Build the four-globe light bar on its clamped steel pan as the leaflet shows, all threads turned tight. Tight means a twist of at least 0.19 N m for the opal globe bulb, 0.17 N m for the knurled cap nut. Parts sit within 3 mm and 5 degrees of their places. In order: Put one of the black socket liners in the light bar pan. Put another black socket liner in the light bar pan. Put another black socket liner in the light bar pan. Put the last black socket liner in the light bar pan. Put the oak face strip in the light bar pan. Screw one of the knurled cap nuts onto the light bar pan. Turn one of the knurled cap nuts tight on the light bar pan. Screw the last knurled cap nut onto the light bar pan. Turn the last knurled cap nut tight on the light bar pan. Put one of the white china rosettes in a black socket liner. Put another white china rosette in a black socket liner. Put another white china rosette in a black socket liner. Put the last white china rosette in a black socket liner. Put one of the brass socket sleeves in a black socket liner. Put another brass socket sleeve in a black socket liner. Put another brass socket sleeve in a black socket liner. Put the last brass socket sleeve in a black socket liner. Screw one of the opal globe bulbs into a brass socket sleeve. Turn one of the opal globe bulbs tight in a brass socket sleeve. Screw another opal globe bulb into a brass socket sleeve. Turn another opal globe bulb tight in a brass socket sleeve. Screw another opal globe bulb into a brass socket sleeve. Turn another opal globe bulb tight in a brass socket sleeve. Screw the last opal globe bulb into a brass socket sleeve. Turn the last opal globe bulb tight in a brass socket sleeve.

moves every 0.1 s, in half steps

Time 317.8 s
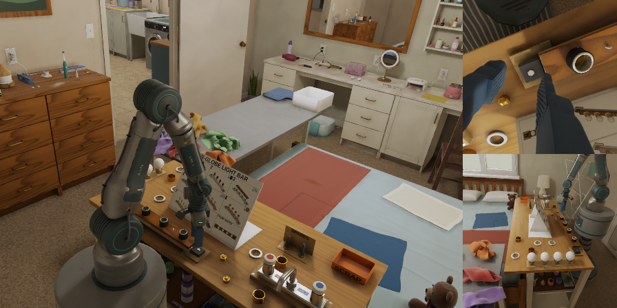C528 R489743537496599512470488595044e460593504

R590534401497440497500
R588534403497440497500
R582534409497444498500
R570532422497452498500
R553532443497466497500
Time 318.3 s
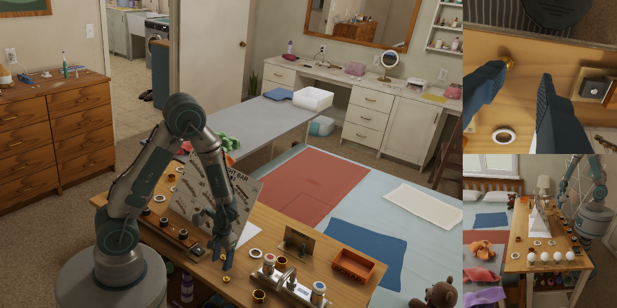C528 R508750516492599509432488572044e478600496

R532528464497478497500
R514518482
R503508495497496500500
hold
hold
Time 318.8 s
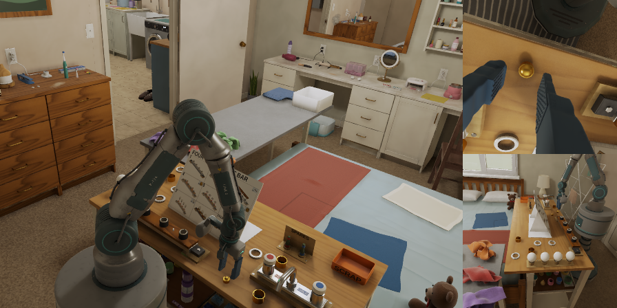C528 R514754509492599507422489562044e484603495

hold
hold
hold
R496500501
hold
hold
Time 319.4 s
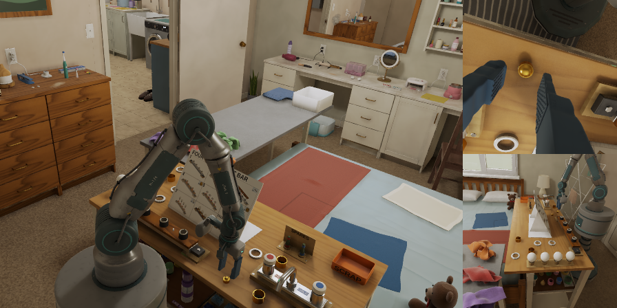C528 R514754509492599506422489562044e484603495

hold
R500514500
R502528499
R503536498
R500536497
R500534497
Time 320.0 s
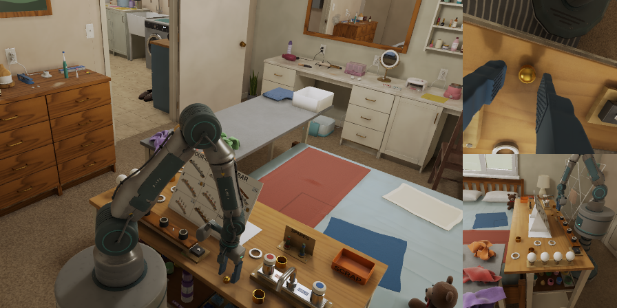C528 R515760509491599506422489562044e489607496

R499532498
R500526500
R499520498
R499512498
R499506498
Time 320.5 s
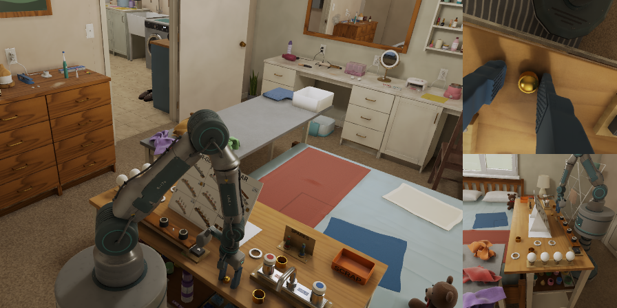C528 R515766509491599506422489562044e494611498

hold
hold
R499502498502500499471
hold
hold
hold
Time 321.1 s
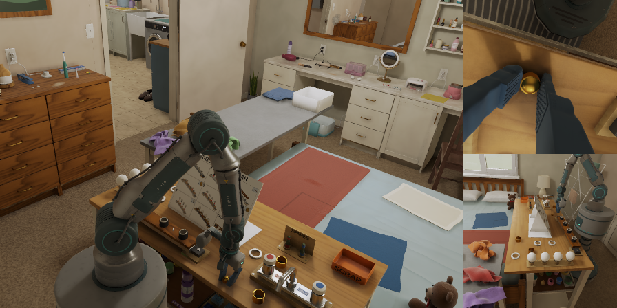C528 R515766509492599507422489562024e494611497

hold
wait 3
R494484502500496500500
R489464509500490500500
R475456520499474498500
R458460534499456498500
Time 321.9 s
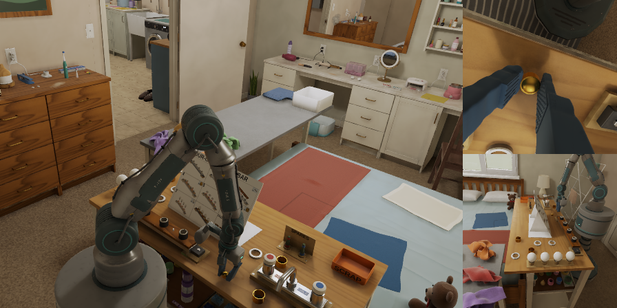C528 R513760510492599506417490556024e489607498

R441462549500438500500
R431462558500424500500
R426462562501418502500
R425464564500416502500
R425464563500416502500
